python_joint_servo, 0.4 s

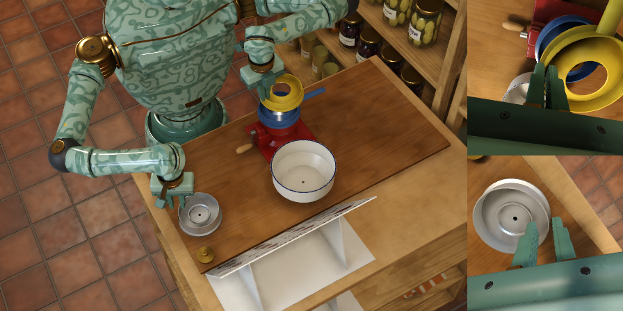R joints 93 41 -74 100 -144 127 39, 542 -209 103, -1 -4 -100, -46 -89 4, 20. L joints 125 39 -86 121 151 -119 -54, 418 135 233, 0 1 -100, -3 100 1, 4. Torso joints 196. Base. Camera 1457 -351 1533, -56 20 -81, 44 89 -8
right.servo_j([1.621, 0.709, -1.284, 1.744, -2.515, 2.222, 0.679])
right.gripper.move(0.020)
left.servo_j([2.174, 0.676, -1.501, 2.113, 2.644, -2.073, -0.949])
left.gripper.move(0.004)
torso.move(0.196)
base.move(0.000, 0.000, 0.000)

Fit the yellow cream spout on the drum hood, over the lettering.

right.servo_j([1.621, 0.709, -1.284, 1.743, -2.516, 2.221, 0.679])
left.servo_j([2.156, 0.645, -1.500, 2.111, 2.617, -2.048, -0.935])
left.gripper.move(0.000)
